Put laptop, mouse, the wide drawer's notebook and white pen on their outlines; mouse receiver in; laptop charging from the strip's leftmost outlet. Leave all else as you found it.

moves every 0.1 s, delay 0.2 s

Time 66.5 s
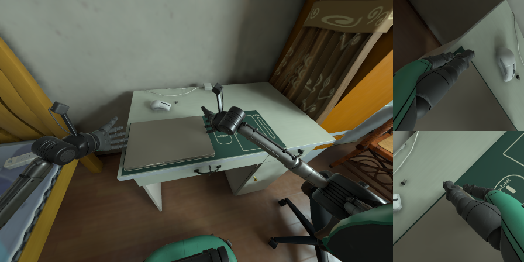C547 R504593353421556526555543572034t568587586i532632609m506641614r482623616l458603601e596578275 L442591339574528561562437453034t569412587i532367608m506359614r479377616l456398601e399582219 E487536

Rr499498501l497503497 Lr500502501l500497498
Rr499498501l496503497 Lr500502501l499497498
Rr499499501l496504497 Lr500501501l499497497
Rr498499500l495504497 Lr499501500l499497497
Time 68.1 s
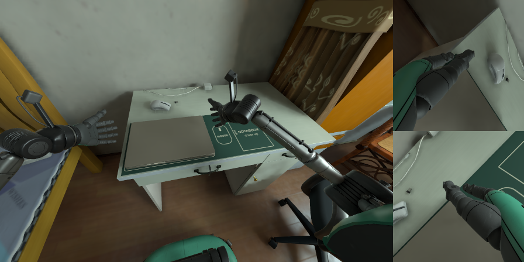C547 R510580354420554525552544573034t568587586i532632609m506641614r479633609l453612595e600572277 L434576337576524560559435452034t569412587i532367608m506359614r479367609l454388594e393576218 E487536

R475499505500491485500 L463473492
R472504506500490484500 L474485494e489485491
R472505506501490484500
R473505506501490484500 L500499500
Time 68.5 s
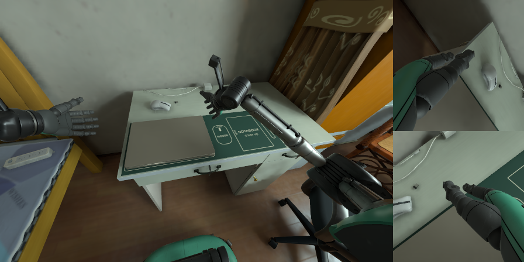C547 R501579356430569516551534579034t568587586i532632609m506641614r479633609l454612595e590570288 L422565335576524560559435452034t569412587i532367608m506359614r479367609l454388594e388569215 E487536

R473505506500490484500
R472505506500491483500
R471505505501491483500
R472505505501491484500
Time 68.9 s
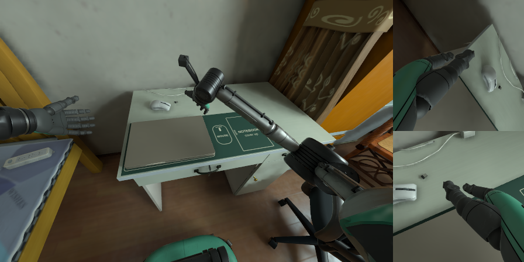C547 R490582359446584507546522586034t568587586i532632609m506641614r479633609l454612595e576567297 L422565334576524560559435452034t569412587i532367608m506359614r479367609l454388594e387569215 E487536

R473505505501490484500e467484515
R473505506501490484500e466482513
R472505506500491484500
R471506505500491484500
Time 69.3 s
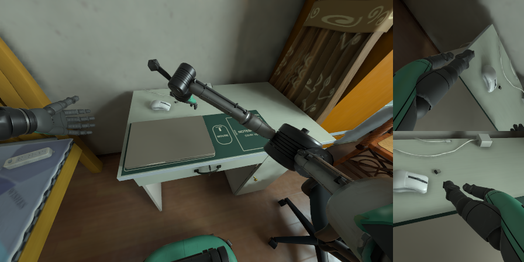C547 R480584361467594502538511592034t568587586i532632609m506641614r479633609l454612595e562560303 L422565334576524560559435452034t569412587i532367608m506359614r479367609l454388594e387569215 E487536

R471506504501490484500
R472506505501490484500
R475505505501492486500
R485503502501495491500
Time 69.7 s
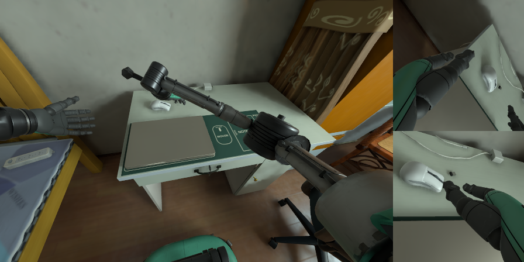C547 R469587363490599499526504596034t568587586i532632609m506641614r479633609l454612595e545554305 L422565335576524560559435452034t569412587i532367608m506359614r479367609l454388594e387569215 E487536

hold
hold
hold
hold
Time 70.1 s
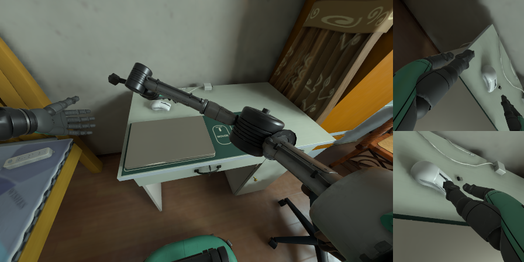C547 R465588363498600499522501598034t568587586i532632609m506641614r479633609l454612595e539551304 L422565335576524560559435452034t569412587i532367608m506359614r479367609l454388594e387569215 E487536

hold
R499500500
hold
hold
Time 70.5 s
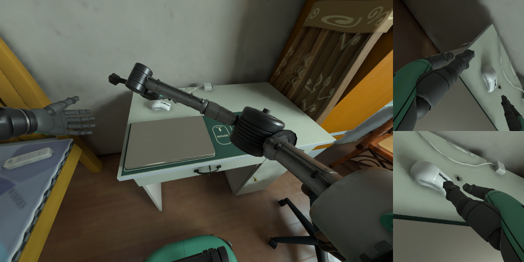C547 R465588363498600500522501598034t568587586i532632609m506641614r479633609l454612595e539552304 L422565335576524560559435452034t569412587i532367608m506359614r479367609l454388594e387569215 E487536

Ri500500499
R500499499t502497503i498499501m500498501
Rt506477515i494493505m499473512r501488507l500497502
Rt493444533i488485510m498430506r505451512l505479509
Rt460417535i486479511m500410472r510416488l519441501
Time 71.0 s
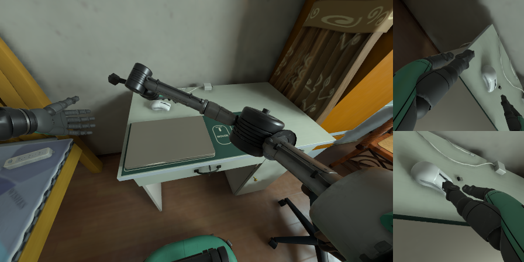C547 R465588363498600500522501598035t571582591i530628612m505634618r479631611l454611595e539552304 L422565335576524560559435452034t569412587i532367608m506359614r479367609l454388594e387569215 E487536

Rt445425522i490483508m502435452r510424452l524433473
Rt457450505m502472459l515452455
Rm501495484r500491470l509484467
Rt490492497i499500500m500498493r501499493
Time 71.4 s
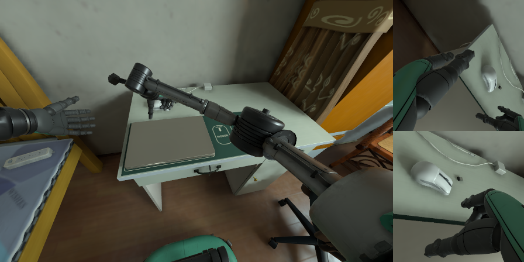C547 R465588363498600500522501598064t525496626i516606624m506545582r489540577l476539575e539552304 L422565335576524560559435452034t569412587i532367608m506359614r479367609l454388594e387569215 E487536

Rm500500495r500500495l501501496
Rr500501497 B502500500
Rr500501497 B507501500
Rr500500499 B514502500
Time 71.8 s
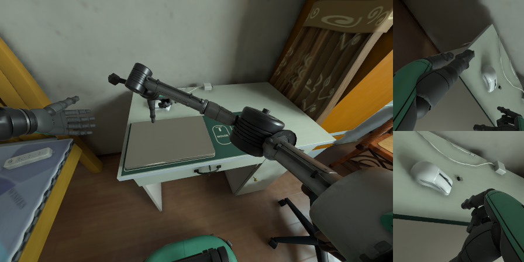C547 R465588363498600500522501598071t515488623i515606624m506544575r490540567l478539561e539552304 L422565335576524560559435452034t569412587i532367608m506359614r479367609l454388594e387569215 E487536

B521503500
L499502502 B528504500
B533505500
B536505500
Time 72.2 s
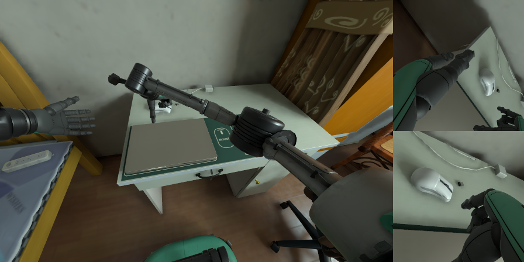C547 R465588363497600500522501598072t515488623i515606624m506544574r490540566l478539560e539552303 L422565335576524560559435452034t569412587i532367608m506359614r479367609l454388594e388569213 E487536

B537505500
B537505500
B536505500
B533505500
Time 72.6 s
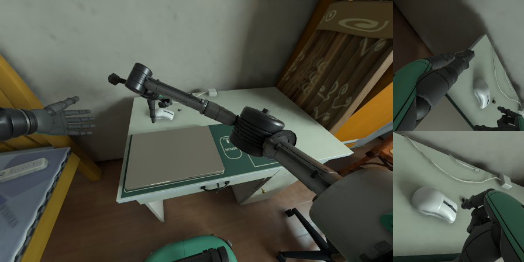C547 R465588363498600500522501598072t515488623i515606624m506544574r490540566l478539560e539552304 L422565334576524560559435452034t569412587i532367608m506359614r479367609l454388594e387569214 E487536

B529504500
B524503500
B518502500
B510502500
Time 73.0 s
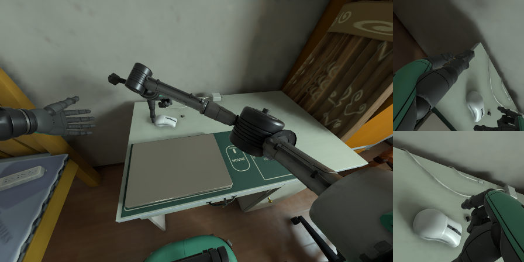C547 R465589363498600499522501598072t515488623i515606624m506544574r490540566l478539560e539551304 L422565334576524560559435452034t569412587i532367608m506359614r479367609l454388594e388569214 E487536

hold
hold
hold
hold
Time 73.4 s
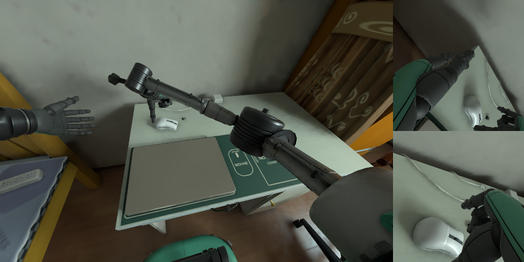C547 R465588363498600500522501598072t515488623i515606624m506544574r490540566l478539560e539552304 L422565334576524560559435452034t569412587i532367608m506359614r479367609l454388594e387569215 E487536

hold
hold
hold
hold
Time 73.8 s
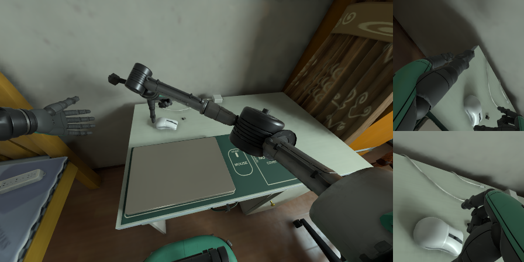C547 R465588363498600499522501598072t515488623i515606624m506544574r490540566l478539560e539552304 L422565334576524560559435452034t569412587i532367608m506359614r479367609l454388594e387569214 E487536

hold
hold
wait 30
R498512502501496499500
R496525505502492498500
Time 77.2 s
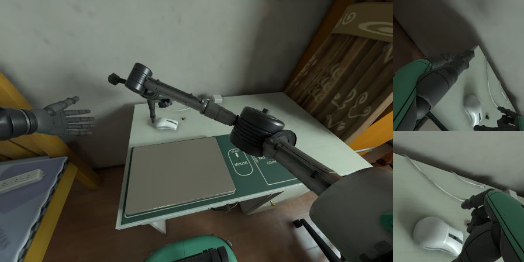C547 R465588363498600500522501598072t515488623i515606624m506544574r490540566l478539560e539552304 L422565334576524560559435452034t569412587i532367608m506359614r479367609l454388594e387569214 E487536

R495533506502490498500
R495532505502490499500
R497532503502494499500
R499530501
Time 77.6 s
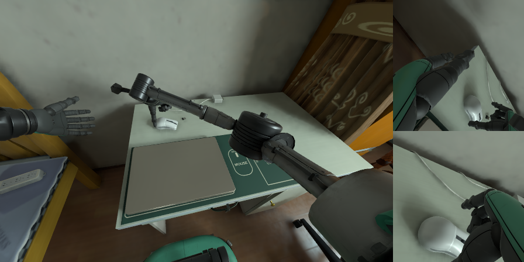C547 R463598365500600501511499599072t515488623i515606624m506544574r490540566l478539560e539556303 L422565334576524560559435452034t569412587i532367608m506359614r479367609l454388594e387569214 E487536

R500519500
R500507500
hold
hold
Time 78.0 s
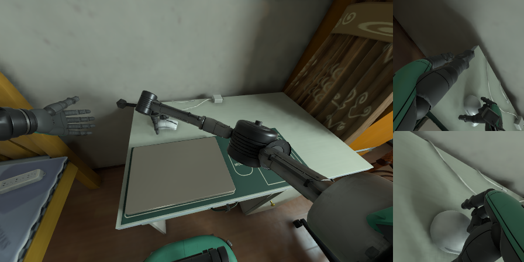C547 R463608366501600503508497600072t515488623i515606624m506544574r490540566l478539560e538559301 L422565334576524560559435452034t569412587i532367608m506359614r479367609l454388594e387569214 E487536

hold
hold
R501502500
R501504500
R500505500
